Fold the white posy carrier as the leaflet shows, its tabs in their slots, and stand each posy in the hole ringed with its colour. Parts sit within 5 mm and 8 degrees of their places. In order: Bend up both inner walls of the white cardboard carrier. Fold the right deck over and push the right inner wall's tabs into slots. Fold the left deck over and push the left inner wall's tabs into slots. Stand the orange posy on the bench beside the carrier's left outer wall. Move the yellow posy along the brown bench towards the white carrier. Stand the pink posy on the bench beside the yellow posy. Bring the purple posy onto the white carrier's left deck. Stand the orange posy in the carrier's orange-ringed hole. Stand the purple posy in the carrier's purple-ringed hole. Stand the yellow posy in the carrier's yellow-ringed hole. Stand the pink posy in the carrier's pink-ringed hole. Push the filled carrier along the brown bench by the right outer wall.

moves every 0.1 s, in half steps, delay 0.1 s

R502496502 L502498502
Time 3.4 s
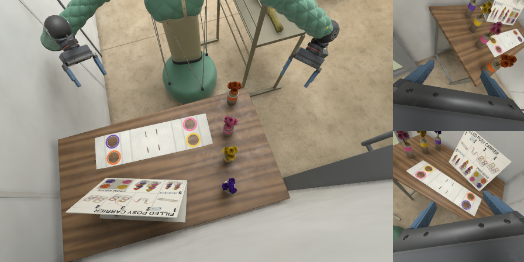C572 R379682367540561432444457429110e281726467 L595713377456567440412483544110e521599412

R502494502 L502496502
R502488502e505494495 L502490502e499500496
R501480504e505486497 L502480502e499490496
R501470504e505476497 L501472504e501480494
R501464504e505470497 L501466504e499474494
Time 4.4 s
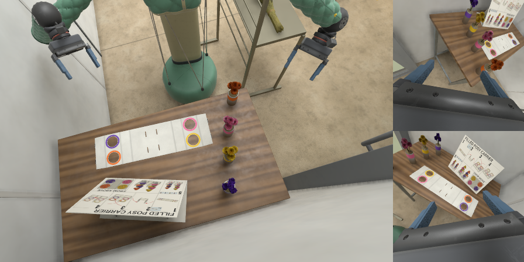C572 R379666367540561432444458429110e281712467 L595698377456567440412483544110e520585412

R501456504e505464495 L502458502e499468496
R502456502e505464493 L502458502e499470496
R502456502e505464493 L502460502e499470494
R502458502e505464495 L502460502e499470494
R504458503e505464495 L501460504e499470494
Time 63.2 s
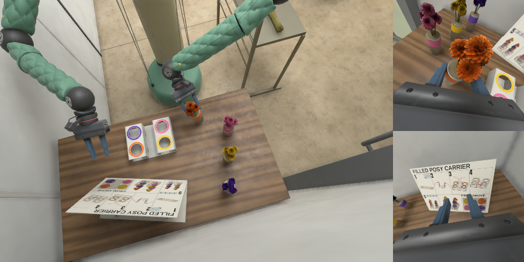C572 R398686287515557420402500481039e293667414 L479728346540560431413501451053e559626420

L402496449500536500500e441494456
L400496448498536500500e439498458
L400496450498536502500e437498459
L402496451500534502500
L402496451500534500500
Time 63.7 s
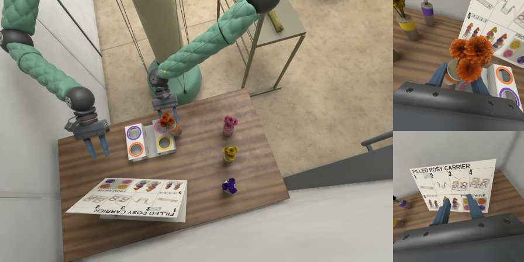C572 R398686287516557420402500481039e293667414 L452728331514560421402500482053e545624409

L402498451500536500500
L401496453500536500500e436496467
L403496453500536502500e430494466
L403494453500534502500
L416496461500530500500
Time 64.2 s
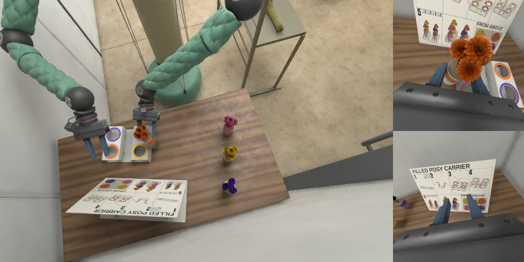C572 R397686287516557420402500481039e293667414 L424728317487560421401500516053e529622400

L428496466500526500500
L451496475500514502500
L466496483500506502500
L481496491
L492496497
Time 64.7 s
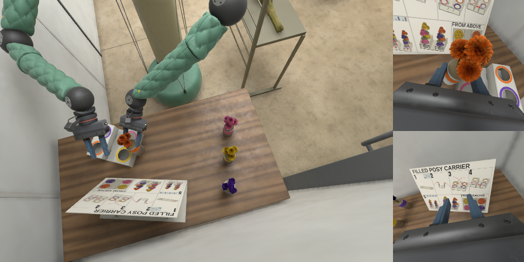C572 R397686287516557420402500481039e293667414 L408728309475560424405500531053e516621396

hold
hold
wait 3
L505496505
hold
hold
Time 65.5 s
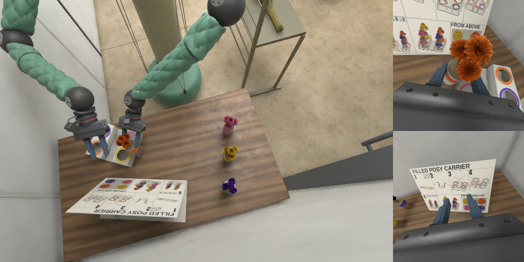C572 R397686287516557420402500481039e293667414 L407728309475560424405500531053e515621395

hold
L497506496
L489514489
L491522491
L497526496
